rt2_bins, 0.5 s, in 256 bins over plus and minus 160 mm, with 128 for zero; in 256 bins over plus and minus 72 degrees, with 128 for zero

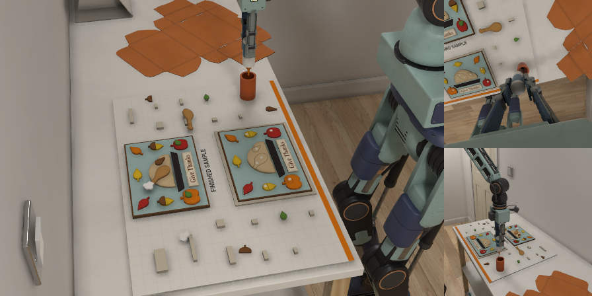R 385 -250 179, 0 1 -100, -1 -100 -1, 30. Base. Camera 711 1060 1018, -14 -74 -66, -98 20 -1

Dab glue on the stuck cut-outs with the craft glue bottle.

0 125 116 107 128 128 128 208 128 128 128
